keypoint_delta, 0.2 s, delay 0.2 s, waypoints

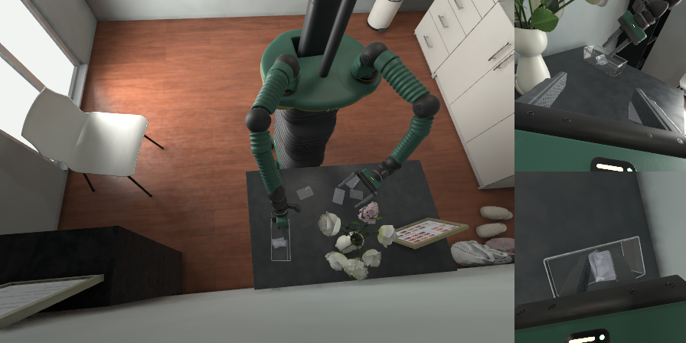R 174 1274 205, 23 84 -49, -1 -50 -87, 36. L 476 1218 376, -80 27 -54, -56 0 83, 110. Base. Camera 2105, 3 93 38, 100 -3 0

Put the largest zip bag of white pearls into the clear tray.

R500446516502499500503499500 L501500500500500500500500500 B500500500
